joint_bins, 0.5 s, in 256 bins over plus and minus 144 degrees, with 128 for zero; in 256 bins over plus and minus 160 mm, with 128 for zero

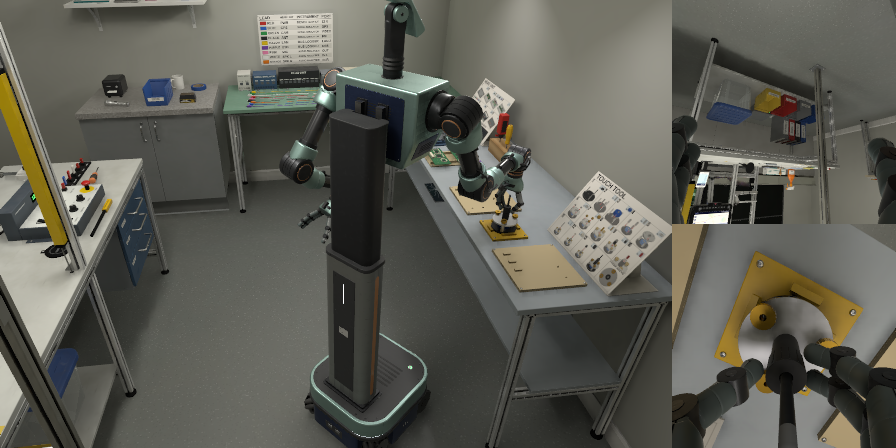R joints 24 1 73 1 -96 -80, 547 -249 962, 1 0 -100, 19 98 0, 31, tips 0 -25 145, 12 23 146, -12 23 147. L joints -41 7 102 1 -111 84, -27 299 882, -76 10 -64, -14 -99 0, 126, tips 0 75 145, 12 -74 147, -12 -74 147. Torso joints 920. Base. Camera -1155 -889 1964, 61 58 -54, 68 -73 -1

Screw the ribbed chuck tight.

128 128 128 128 128 74 62 128 128 128 128 128 128 128 128 128 128 128 128 128 128 128 255 128 128 128 128 128 128 128 128 128 128 128 128 128
